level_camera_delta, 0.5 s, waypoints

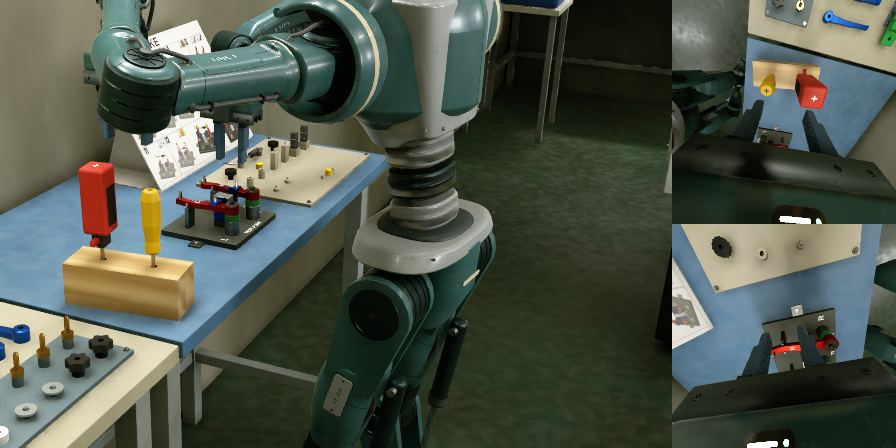R -177 631 1821, 0 100 0, 93 0 -37, 36. L -292 460 1407, 0 100 0, -93 0 37, 56. Base. Camera 734, 2 39 92, 100 -4 0

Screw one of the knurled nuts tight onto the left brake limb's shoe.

R487516625500500500500 L500500500 B500500500
